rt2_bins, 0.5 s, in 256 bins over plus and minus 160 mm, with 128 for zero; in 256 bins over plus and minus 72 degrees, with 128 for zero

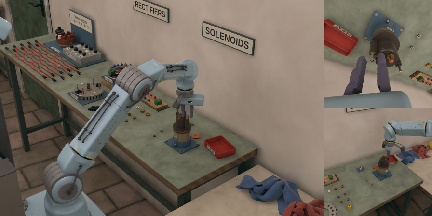R 650 64 166, 0 0 -100, -66 75 0, 22. Camera -399 -1164 1080, 53 70 -48, 79 -61 -1

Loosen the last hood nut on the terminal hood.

0 137 129 128 128 128 23 176
